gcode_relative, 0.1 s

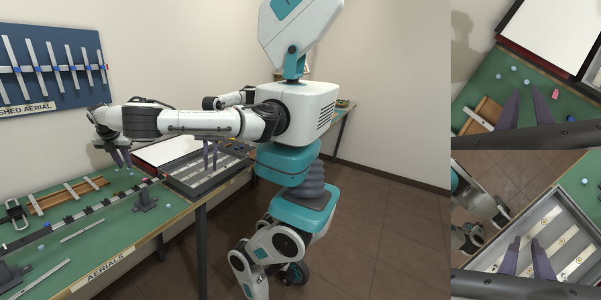R 292 188 864, -12 16 -98, 78 63 0, 24. L 558 416 871, 24 -29 -93, -77 -64 0, 26. Base. Camera -232 754 1306, 56 -71 -42, -78 -63 3

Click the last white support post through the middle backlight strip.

T1 G91 G1 X0.3 Y-22.4 Z6.1 A-0.5 B-0.8 C-0.8 S24.2
